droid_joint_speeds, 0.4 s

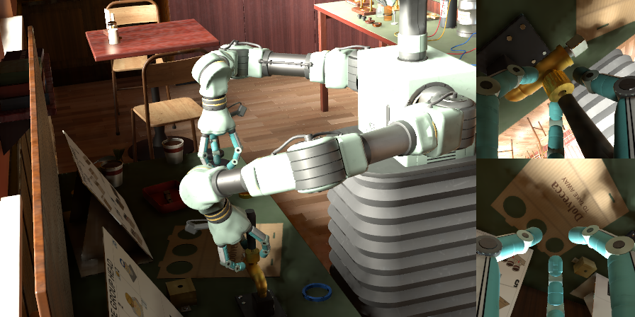R joints 91 41 -81 112 -128 123 118, 456 -185 230, 0 0 -100, -2 100 0, 36, tips 0 -26 146, 22 13 147, -22 13 146. L joints 95 26 -113 82 -79 90 -73, 462 103 124, -43 -24 -87, 4 -97 25, 45, tips 0 31 146, 26 -15 146, -27 -15 146. Torso joints 386. Base. Camera 787 1545 952, -20 -91 -37, -97 24 -7

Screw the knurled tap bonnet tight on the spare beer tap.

[-0.02, 0.00, 0.00, 0.00, -0.01, -0.01, 0.00, 0.75, 0.000, 0.000, 0.000, 0.000, 0.000, 0.000, 0.000, 0.000, 0.000, 0.07, 0.51, -0.02, 0.78, -0.10, -1.09, 2.19, 0.68, 0.000, 0.000, 0.000, 0.000, 0.000, 0.000, 0.000, 0.000, 0.000, 0.007, 0.000, 0.000, 0.000]
